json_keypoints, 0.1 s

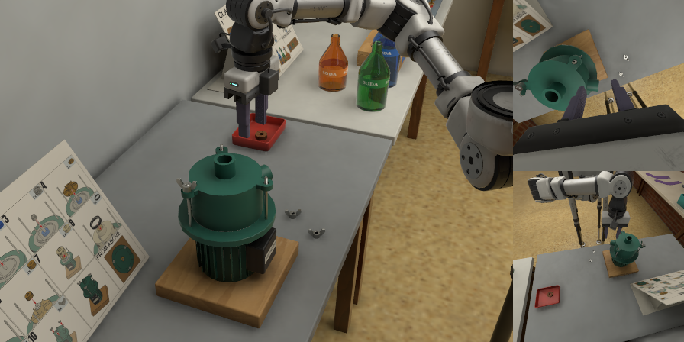R 670 45 304, 1 -1 -100, -17 -99 1, 46. Base. Camera 296 898 845, 33 -75 -57, -92 -39 -1
{"arm": {"points": [669.1, 46.4, 424.2, 675.9, 77.6, 303.9, 664.8, 12.2, 304.6]}, "base": [0.0, 0.0, 0.000]}

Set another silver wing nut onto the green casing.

{"arm": {"points": [653.3, -7.1, 419.2, 657.1, 24.3, 298.8, 651.2, -41.8, 299.7]}}
